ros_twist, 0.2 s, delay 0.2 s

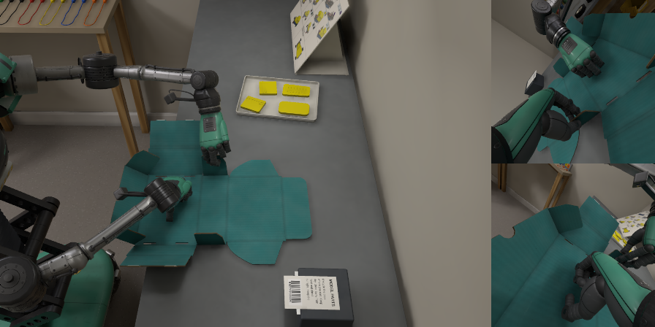R 557 3 0, -1 5 -100, 1 100 5, 8, tips 16 17 107, 20 35 72, 6 44 74, -10 40 66, -21 39 59. L 667 121 60, 19 0 -98, -4 100 -1, 0, tips 17 -39 124, 28 -51 125, 8 -51 124, -10 -40 59, -21 -39 54. Base. Camera 786 -731 973, -3 68 -73, 100 4 -1

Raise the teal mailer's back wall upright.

right_twist: {linear: {x: 0.000, y: 0.000, z: 0.000}, angular: {x: 0.00, y: 0.00, z: 0.00}}
right_gripper: {position: 0.009}
right_thumb: {thumb_x: 0.000, thumb_y: 0.000, thumb_z: 0.000}
right_index: {index_x: 0.000, index_y: 0.000, index_z: 0.000}
right_middle: {middle_x: 0.000, middle_y: 0.000, middle_z: 0.000}
right_ring: {ring_x: 0.000, ring_y: 0.000, ring_z: 0.000}
right_little: {little_x: 0.000, little_y: 0.000, little_z: 0.000}
left_twist: {linear: {x: -0.055, y: -0.008, z: 0.023}, angular: {x: 0.04, y: -0.74, z: -0.03}}
left_gripper: {position: 0.000}
left_thumb: {thumb_x: 0.000, thumb_y: 0.000, thumb_z: 0.000}
left_index: {index_x: 0.000, index_y: 0.000, index_z: 0.000}
left_middle: {middle_x: 0.000, middle_y: 0.000, middle_z: 0.000}
left_ring: {ring_x: 0.000, ring_y: 0.000, ring_z: 0.000}
left_little: {little_x: 0.000, little_y: 0.000, little_z: 0.000}
cmd_vel: {linear: {x: 0.000, y: 0.000}, angular: {z: 0.00}}
